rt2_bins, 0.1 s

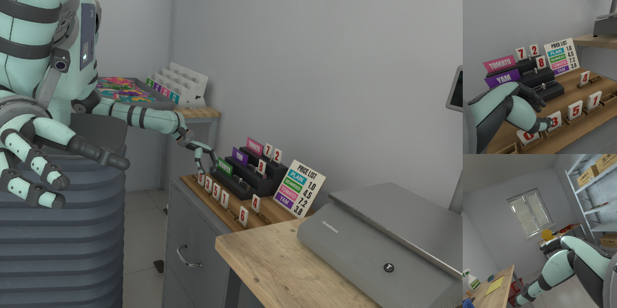R 172 -596 1139, 87 -43 -23, -40 -90 16, 81, tips 13 -10 103, 18 89 104, 3 90 105. L 418 228 795, 18 -52 -84, -95 -33 0, 21, tips 13 -22 104, 18 -56 105, 3 -56 106. Base. Camera 216 -908 1276, 22 92 -34, 97 -19 11

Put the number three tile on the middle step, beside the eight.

0 128 128 128 128 128 128 0 128 128 128 128 128 128 128 128 128 129 124 120 128 128 128 198 128 126 128 128 129 128 128 131 128 128 128 128
